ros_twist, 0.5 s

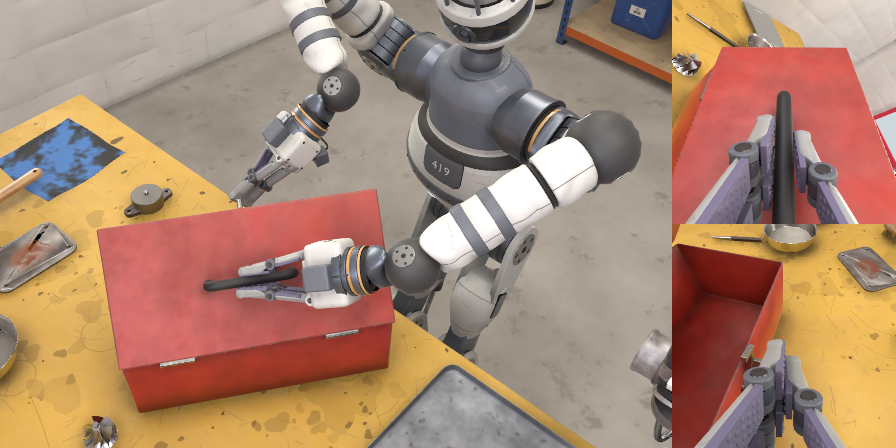R 436 -123 188, 74 -19 -64, -25 -97 0, 0. L 556 74 237, 53 -76 -37, -33 -59 74, 14. Camera 898 638 993, -47 -53 -71, -75 66 -1

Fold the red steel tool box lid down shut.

right_twist: {linear: {x: 0.000, y: 0.000, z: 0.000}, angular: {x: 0.00, y: 0.00, z: 0.00}}
right_gripper: {position: 0.001}
left_twist: {linear: {x: -0.037, y: -0.065, z: -0.036}, angular: {x: 0.61, y: -0.36, z: -0.01}}
left_gripper: {position: 0.000}
